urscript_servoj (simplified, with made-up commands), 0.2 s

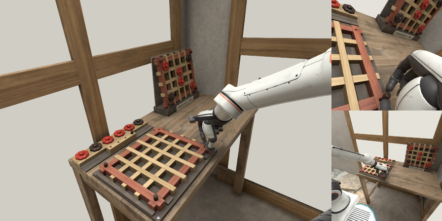R joints 34 -14 135 -37 25 35, 441 -284 52, 4 -5 -100, 63 -77 7, 9, tips 24 45 154, 25 88 157, 9 63 97, -14 57 87, -31 57 77. Torso joints 342. Base. Camera 213 332 524, 50 -75 -44, -84 -53 -6
servoj([0.5931, -0.2362, 2.3601, -0.6445, 0.4333, 0.6150])
rq_move(238)
set_thumb([0.024, 0.045, 0.154])
set_index([0.025, 0.088, 0.157])
set_middle([0.009, 0.063, 0.097])
set_ring([-0.014, 0.057, 0.087])
set_little([-0.031, 0.057, 0.077])
set_torso([0.342])
set_base([0.000, 0.000, 0.0000])

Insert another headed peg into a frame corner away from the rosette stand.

rq_move(239)
set_thumb([0.024, 0.045, 0.155])
set_index([0.025, 0.089, 0.157])
set_middle([0.008, 0.062, 0.105])
set_ring([-0.014, 0.057, 0.090])
set_little([-0.030, 0.057, 0.079])
